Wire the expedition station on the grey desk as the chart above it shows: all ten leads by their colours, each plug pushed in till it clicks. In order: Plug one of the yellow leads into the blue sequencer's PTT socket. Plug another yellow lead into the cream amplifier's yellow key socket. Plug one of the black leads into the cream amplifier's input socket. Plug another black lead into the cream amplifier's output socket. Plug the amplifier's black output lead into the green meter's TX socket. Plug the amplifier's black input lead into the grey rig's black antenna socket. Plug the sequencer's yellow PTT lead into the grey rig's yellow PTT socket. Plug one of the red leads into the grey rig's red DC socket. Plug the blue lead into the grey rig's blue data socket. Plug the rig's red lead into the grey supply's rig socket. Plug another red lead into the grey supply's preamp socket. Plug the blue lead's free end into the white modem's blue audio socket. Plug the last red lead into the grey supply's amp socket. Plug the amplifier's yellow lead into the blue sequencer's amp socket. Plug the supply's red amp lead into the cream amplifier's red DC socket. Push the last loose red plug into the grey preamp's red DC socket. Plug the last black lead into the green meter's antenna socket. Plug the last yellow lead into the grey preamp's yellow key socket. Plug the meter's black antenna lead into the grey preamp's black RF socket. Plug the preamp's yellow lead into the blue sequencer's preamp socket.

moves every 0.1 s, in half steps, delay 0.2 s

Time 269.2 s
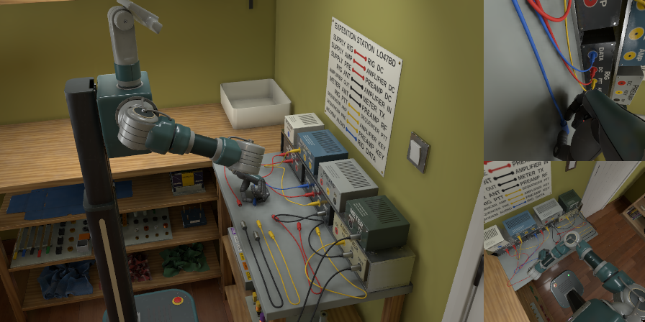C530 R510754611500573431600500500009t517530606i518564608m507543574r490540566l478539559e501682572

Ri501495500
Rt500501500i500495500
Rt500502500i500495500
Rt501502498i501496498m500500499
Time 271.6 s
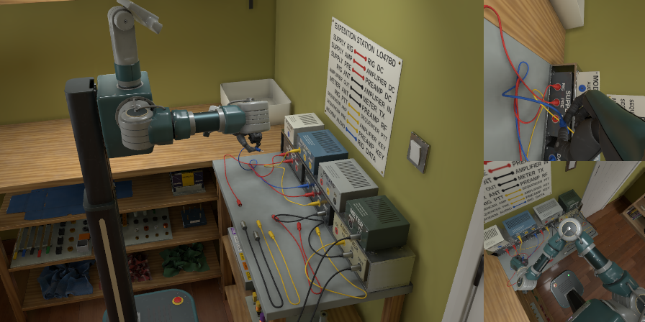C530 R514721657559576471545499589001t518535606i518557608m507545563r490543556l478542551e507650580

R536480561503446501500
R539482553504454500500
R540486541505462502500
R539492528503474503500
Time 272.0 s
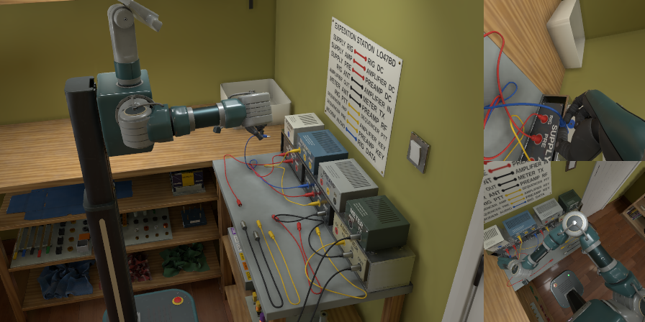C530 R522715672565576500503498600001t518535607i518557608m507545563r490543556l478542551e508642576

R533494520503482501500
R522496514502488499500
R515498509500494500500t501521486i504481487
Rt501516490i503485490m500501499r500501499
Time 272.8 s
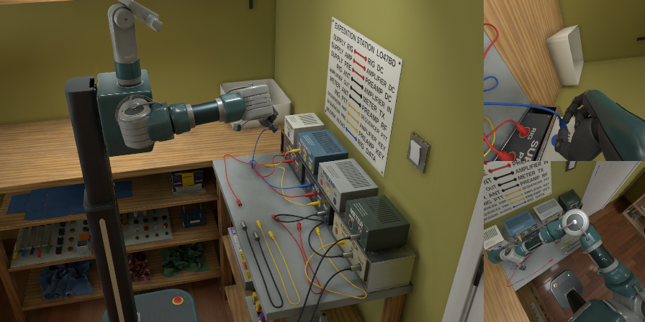C530 R532713681562577517478496598001t518535607i518557608m507545562r490544555l478542550e507638577

R503506501502498499500
R508514503
R515526504500498500500
R519534507499496498500
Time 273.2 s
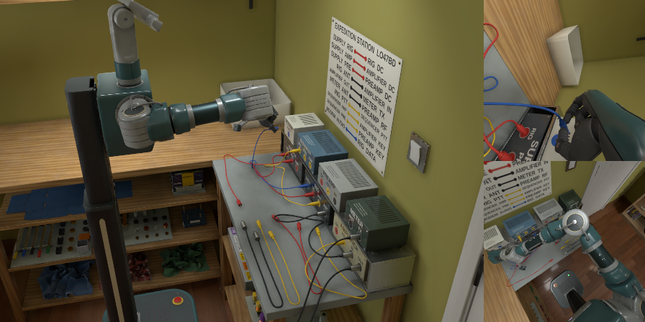C530 R532713681562576518478496597002t518535606i518557608m507546562r490544555l477542550e507639576

R516530506
R512522503501498497500
hold
R500502500
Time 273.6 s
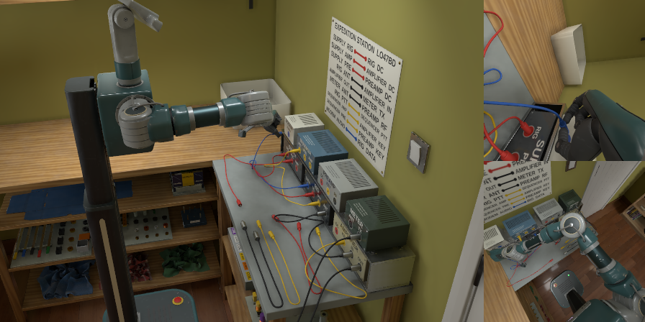C530 R537720683562576519476496597002t517535606i518557608m507546563r490544555l477542551e507644578

hold
hold
R503500501
R507500501500502500500
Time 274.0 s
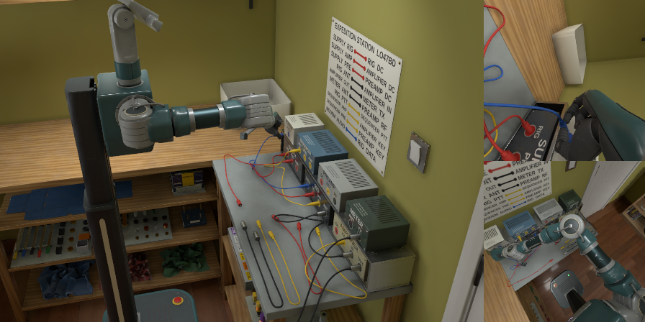C530 R537721683563575520475496597002t517535606i518557608m507546563r490544555l477542551e507646578

R509498500
R508498503
R508498503500498500500
R505498502
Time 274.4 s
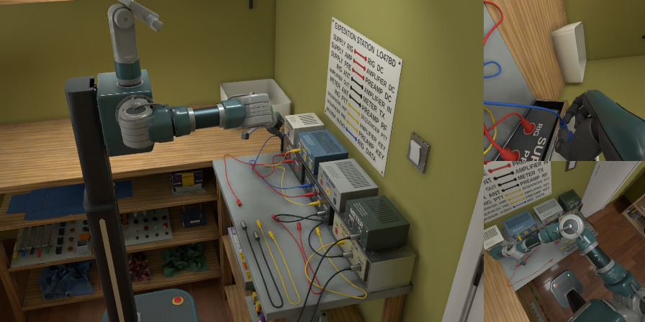C530 R539721683563575519476496597002t517535606i518557608m507546563r490544555l477542551e507646579

hold
hold
hold
hold
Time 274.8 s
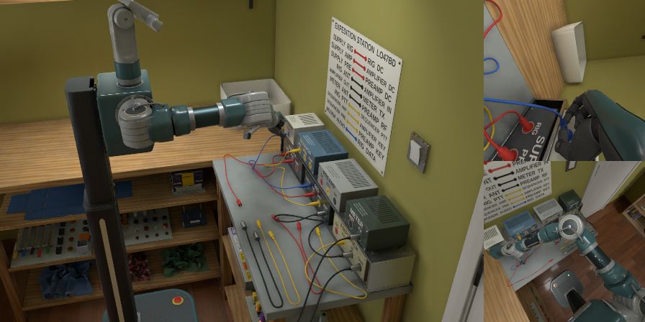C530 R541721683562576520475495597002t518535606i518557608m507546563r490544555l477542551e507645580

R503500501500500496500
R507500501503500492500
R512500501502500490500t501513493i503488493r500499501l501500500
R516500502502498490500t501515491i503486491
R520498500501496493500t501517490i504484490
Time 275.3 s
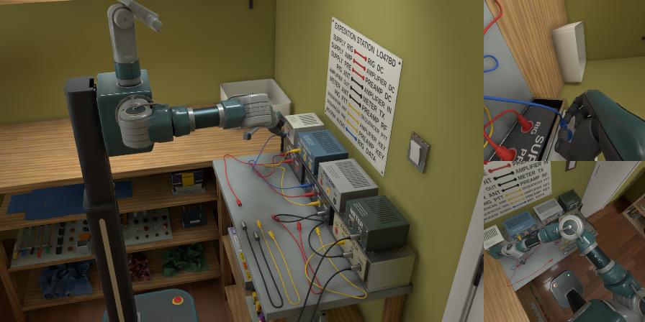C530 R541721684564574520475495597002t518534606i518557608m507546563r490544555l477542551e507647579

R522498499501496497500t501519488i504483488
R522498501t500521487i504481487
R520500500499498498500t501522486i505481486
R517500499
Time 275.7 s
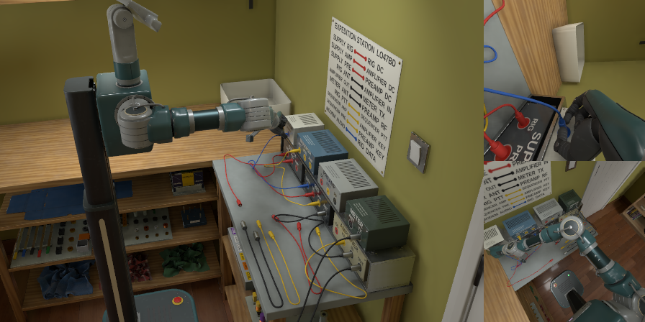C530 R543721684567571523472495596001t519535606i519556608m507546563r490543556l478542551e507649578

Rt501521487
hold
hold
R506500499
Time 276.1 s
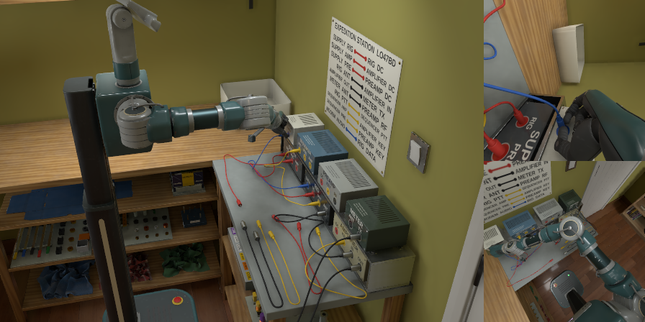C530 R544720684567570524470496595000t519536605i518557608m507546563r490543556l478542551e507648579

R498500501t500516491i503484490
R498500501t500506497i501494497
R497500499t500499500i500501500
R499500498500500500500t500498500
Rt500497501i500502500
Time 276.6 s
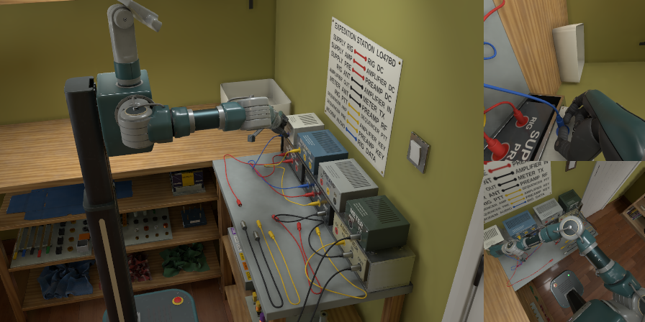C530 R544720684567570524471496596000t519536605i519557608m507546563r490543556l478542551e507648579

Rt500497500i499503500
Rt500495501i499506500m500499502r500499501l500499501
Rt499497500m500498506r500500503
Rm500498507r500499504l501498505
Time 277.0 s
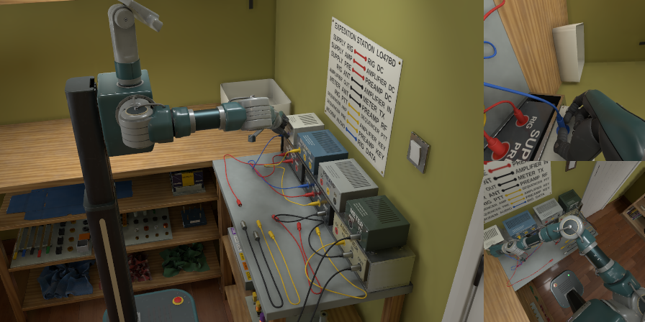C530 R545720684567570524471496596004t519533606i518559608m507546563r490543556l478542551e507648578

Rm500499507r500497504l501499503
Rm500500506r500498506l501499506
Rl500499504
R496500502l500499504
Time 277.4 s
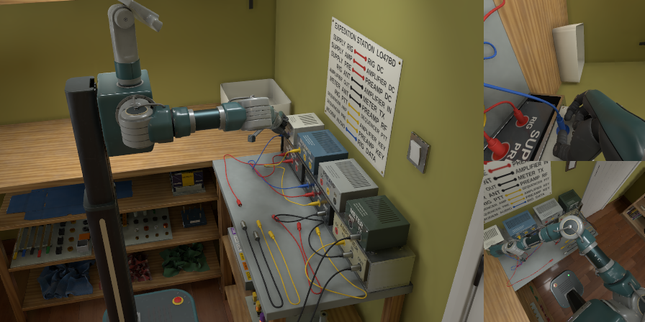C530 R544720684567570524471496596008t518530606i518564608m507543570r490541560l478540554e507648578

R494504501501504497500r500500502
R491506500502508495500
R490508498502510495500
R488506499502510495500
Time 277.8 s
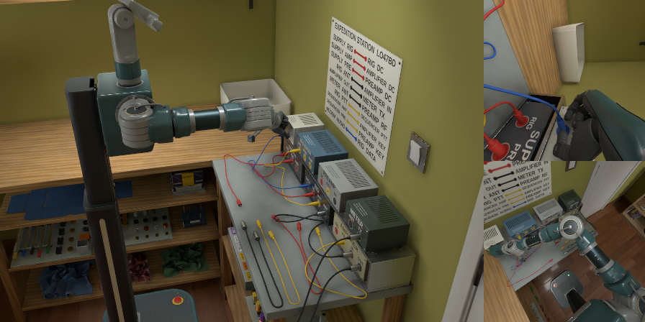C530 R544721684568570523472496596008t518530606i518564608m507543574r490540565l478539559e507649578

R493504499500506496500
R496500500
hold
Rt499502501i500497500
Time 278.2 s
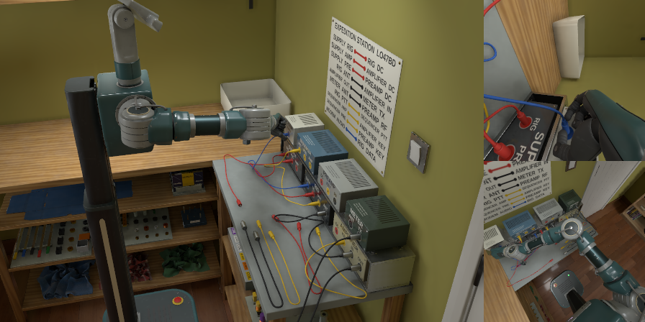C530 R543722683571567519478496597008t518530606i518564608m507543574r490540566l478539559e507655576

R498500501t500504501i501495500
Rt500504500i501495500
Rt500503500i501495500
Rt500502500i501495500
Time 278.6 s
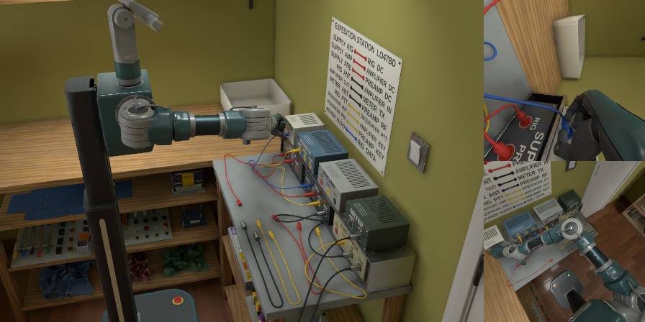C530 R543722683572567519478496597004t518533607i518561608m507543574r490540566l478539559e507655577

Rt500501498i500496498
Rt501510494i502489493m500500498r500500498l501501498
Rt502518488i503483487m500500497r500500497
Rt503520487i504481486m500500497l501500497
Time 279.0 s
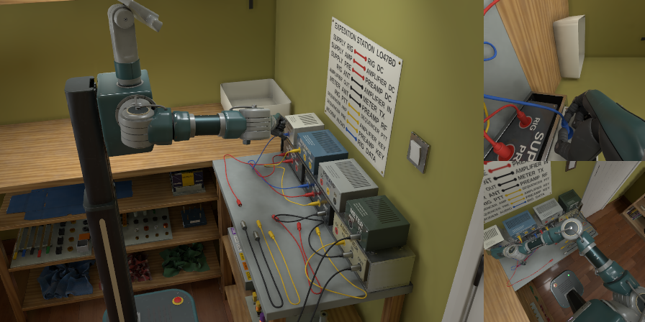C530 R543722684572567519478496597002t517534606i519557608m507543574r490540566l478539559e507655577

R502496499t503520489i504481487m500500497r500500497l501500498
R506494499500498500500t502515492i502484490m500500497r500500497l500500498
R513494501502494499500t502511495i502488493m500500497l500500498
R520494500501494497500t502513494i503486492m500500497r500500497l500500498
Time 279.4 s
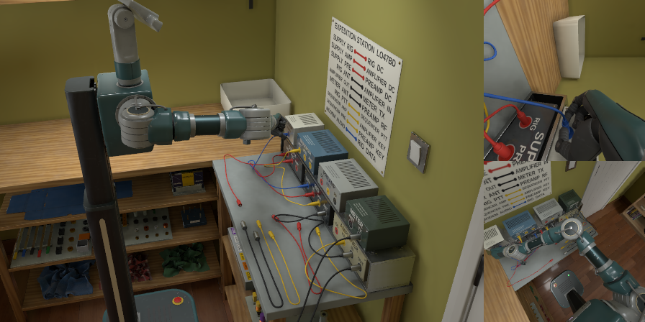C530 R543722684571567520477496597000t518535606i519557608m507544570r490540562l479540556e507655577

R523496498499496498500t500515492i502485490m500500497l500501498
R525496497499498498500t500517491i503483489m500500497r500501497l500501498
R523494496t499519489i504481487m500500497l500501498
Rt500520488i504479485m500501498l500501498
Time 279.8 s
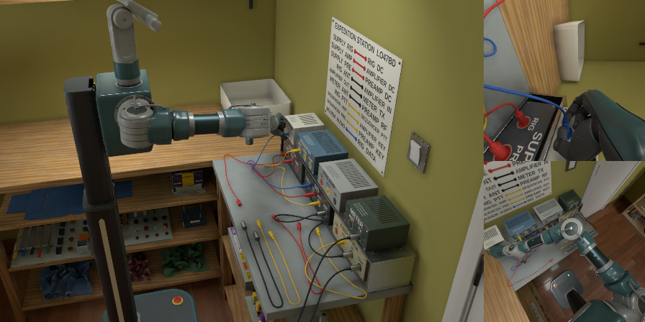C530 R544722684570567523472495596000t521536605i519557607m507544566r490540559l479540553e507654577

Rr500501499
Rm500501499l500501499
R518494496t499519489r499501499
R516496497501502493500
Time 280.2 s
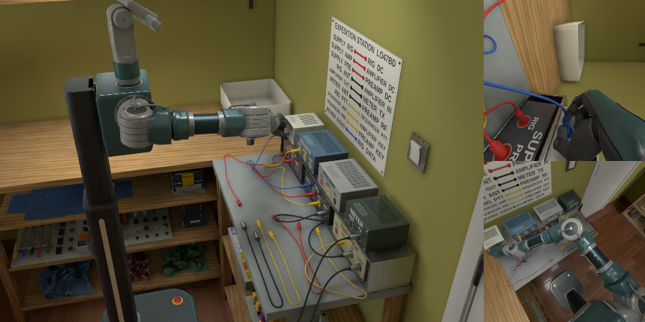C530 R544722684570567524472495596000t521537605i519557607m507544563r490541557l478541551e507654577

R517500499504502489500
R522498499503502492500r500501499
R523496498
Rt501517490i504483488
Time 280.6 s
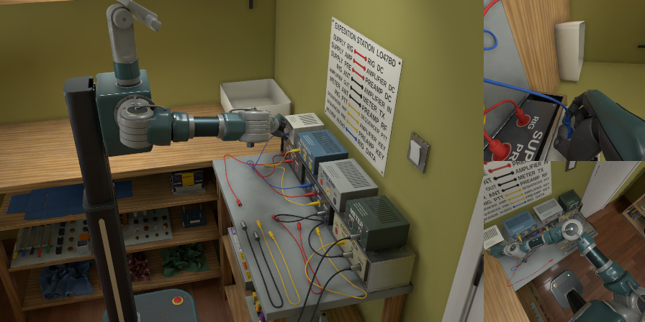C530 R545723684573564525472495596000t520540603i519553606m507545563r490542556l478542551e507657576

Rr500501500
Ri504482488
Rt500518488i504482487
Rt501519488
R504492498t501520487i505481485
R497498499t501519487i504481485
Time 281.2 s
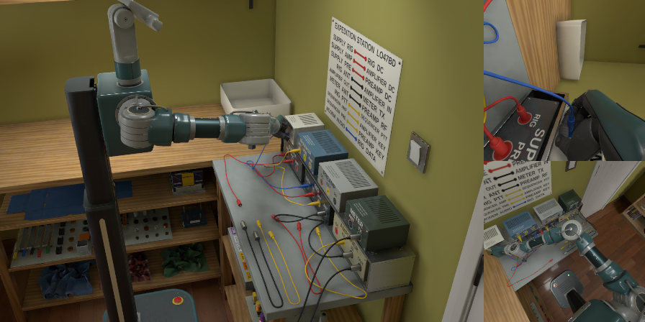C530 R546724684574563525472495596000t520541605i519551607m507545563r490543556l478542551e507659576

R496498502500502500500t500512492i503488490m500500502r500499502l500499501
Rt498500499i500503497m500500505r500500504l501499503
Rt497489502i498513500m500498508r500498507l501497506
Rt497487503i498514501m499499509l501498507
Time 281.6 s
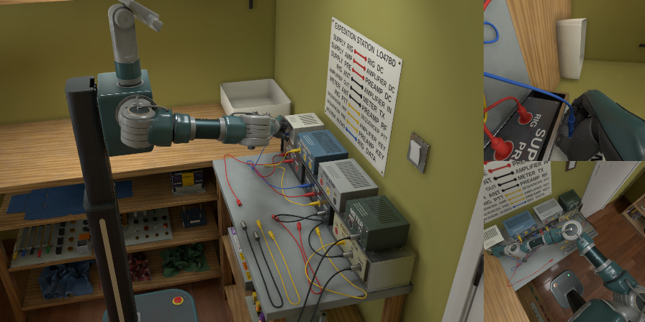C530 R546724684574563524473495596000t520541605i519551607m507545564r490542557l478541551e507660575

Rt498487503i498511501m499500508l500499506
Rt499494500i499504501m500500503r500500502l500500505
Rt500499499i500501500m500500501r500500502l500500504
hold
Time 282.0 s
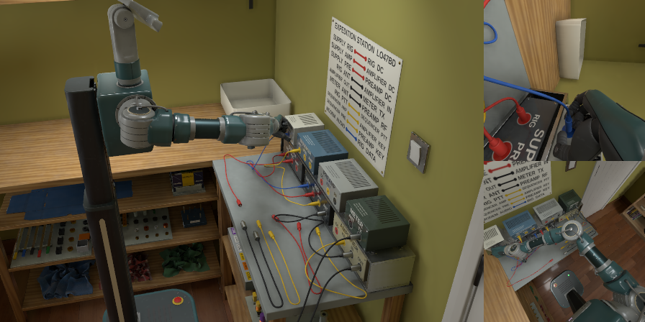C530 R546724684574563524473495596011t517528608i517565608m506544574r490541563l479539559e507660576

Rr500499501
Rr500499501
R497496499
R493494499l500500499
R488492499499502503500l500500499
R484492498498502505500
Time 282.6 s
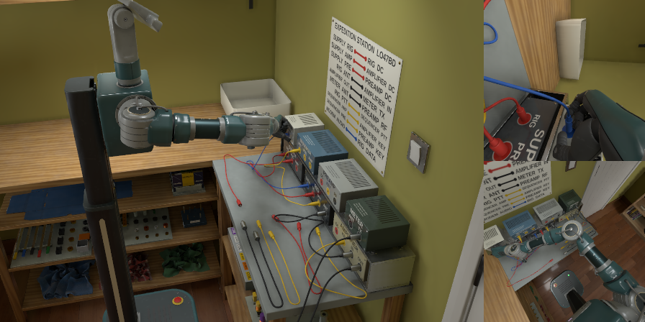C530 R546723684574563524473495596011t517528606i518565608m506543574r490540566l479539562e507660575

R481494497497504508500l500500499
R479496496497506508500
R479498496497504508500l500500499
R481498497497504508500
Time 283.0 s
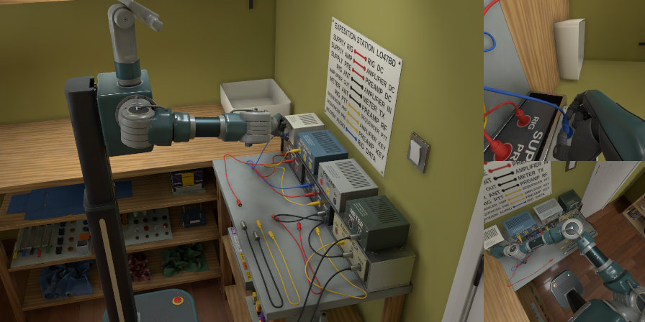C530 R543722684572566522475495597011t517529606i518565608m506543574r490540566l479539561e507657575

R488498499
hold
hold
hold
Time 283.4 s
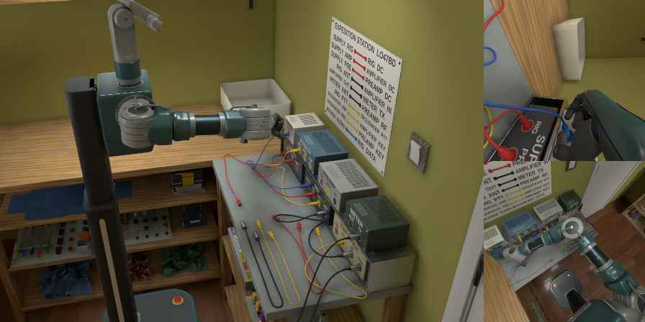C530 R540722683570569519478496597011t517529606i518565608m506543574r490540566l479539560e507654576

hold
R498498501
R498496501
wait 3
Rt500505500i500495500
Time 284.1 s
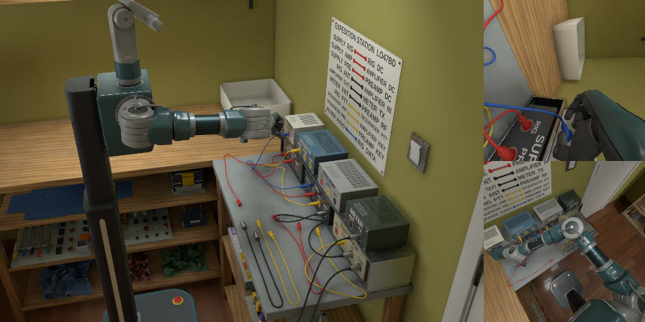C530 R540721683570569519478496597011t517529606i518565608m506543574r490540566l479539560e508654576

hold
Ri500495500
R498498501i500495500
Rt500501500i500495500
Rt500502500i501495500
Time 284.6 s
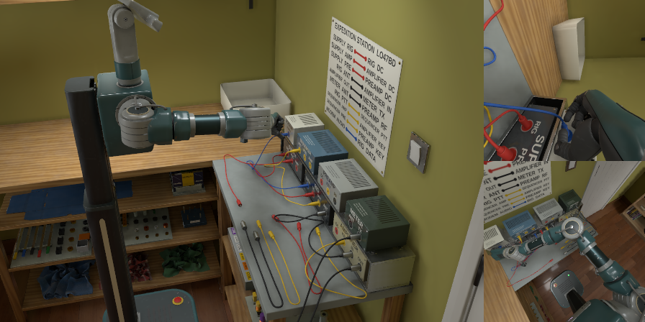C530 R540721683570569519478496597004t517533606i518561608m506543574r490540566l479539560e508654576

Rt500503500i501495500
Rt500501500i500497500
Rt501507496i501492495m500500499r500500499l500500498
Rt502516490i503485489m500500497r500500497l501500497
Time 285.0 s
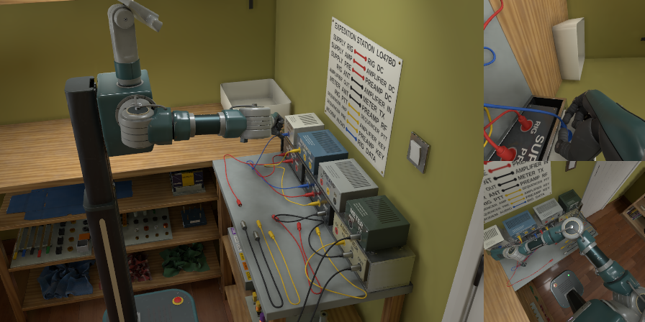C530 R540721683570569519478496597001t517534607i519556609m506543574r490540566l479539560e507654576

Rt503522485i505480484
Rm500500497r500500497l501501497
R500500500t503524484i505478483m500500497r500500497
R504500500m500500497r500500497l500500498
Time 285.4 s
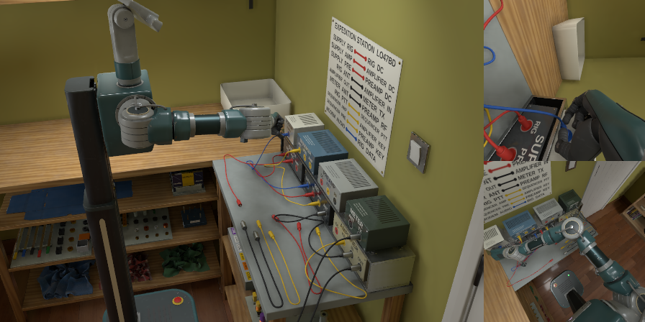C530 R540721683570569519478496597000t518534607i519556609m506543571r490540563l479539557e507654576

R509498500500498500500m500500497r500500497l500500498
R515498500500496500500
R522500499500496500500m500500497r500501497l500501498
R525500497499496498500
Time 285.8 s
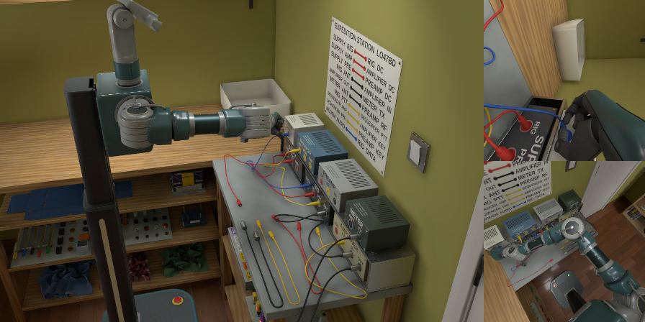C530 R540721683569570520476496597000t518534607i519556609m506543567r490540560l479540554e507654576

R528500498m500500497l500501498
R528500498500498500500i505478484m500501498r499501498
R525500497
hold
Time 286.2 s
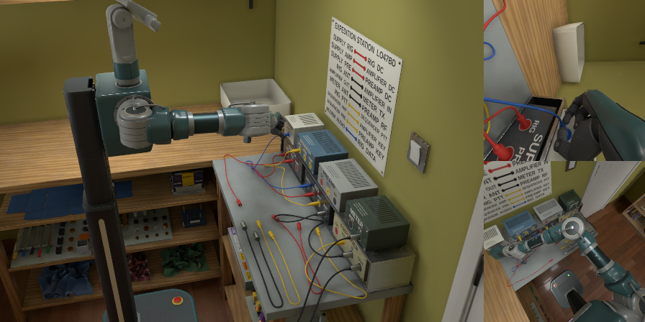C530 R541721683568570522473495596000t519534607i519556608m506543564r490541558l479541552e507652576

Rm500501499r500502499l500501499
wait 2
R519504498t500513493i503488493
R512506497t500501500i500499500m500499501r500499500l500499501
R507508497t500499500i500501500
